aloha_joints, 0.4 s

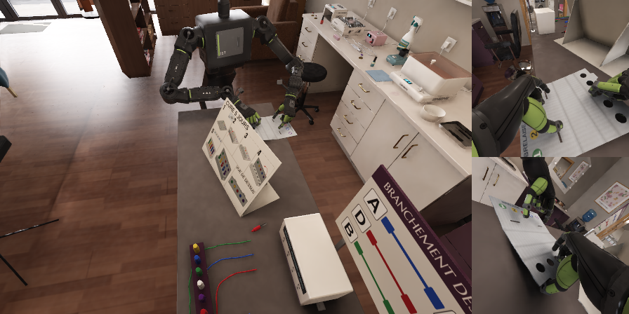R joints 52 39 -82 116 4 -54 62, 482 -38 16, 36 12 -93, 79 49 37, 36, tips 15 12 112, 15 82 112, 6 44 75, -9 40 66, -21 39 60. L joints 38 35 -42 97 56 -56 40, 534 86 39, -9 -53 -85, -98 18 0, 47, tips 14 -4 124, 14 -89 124, 6 -43 74, -10 -41 66, -22 -39 59. Torso joints 441. Base. Camera 1287 -509 842, -59 27 -76, 42 91 0
[0.672, 0.611, -0.737, 1.699, 0.971, -0.984, 0.691, 0.49, 0.014, -0.004, 0.124, 0.014, -0.089, 0.124, 0.006, -0.043, 0.074, -0.010, -0.041, 0.066, -0.022, -0.039, 0.059, 0.906, 0.685, -1.430, 2.025, 0.074, -0.939, 1.085, 0.37, 0.015, 0.012, 0.112, 0.015, 0.082, 0.112, 0.006, 0.044, 0.075, -0.009, 0.040, 0.066, -0.021, 0.039, 0.060, 0.441, 0.000, 0.000, 0.000]

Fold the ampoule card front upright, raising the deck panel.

[0.683, 0.482, -0.802, 1.734, 0.816, -1.014, 0.854, 0.49, 0.015, -0.004, 0.124, 0.014, -0.089, 0.124, 0.006, -0.043, 0.075, -0.010, -0.040, 0.065, -0.021, -0.039, 0.060, 0.906, 0.686, -1.430, 2.025, 0.075, -0.939, 1.085, 0.37, 0.015, 0.012, 0.111, 0.015, 0.081, 0.113, 0.006, 0.044, 0.075, -0.010, 0.040, 0.066, -0.021, 0.039, 0.060, 0.441, 0.000, 0.000, 0.000]
